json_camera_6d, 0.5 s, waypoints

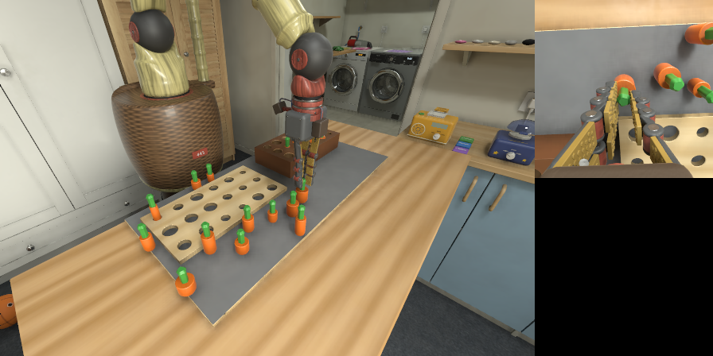R 88 1 609, 2 84 55, -68 41 -60, 15. Camera 419, -2 -83 -55
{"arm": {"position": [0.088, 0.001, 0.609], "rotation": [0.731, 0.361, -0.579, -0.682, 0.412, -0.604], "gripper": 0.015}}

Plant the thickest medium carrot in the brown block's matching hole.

{"arm": {"position": [0.089, -0.013, 0.602], "rotation": [0.731, 0.361, -0.579, -0.682, 0.412, -0.604], "gripper": 0.000}}
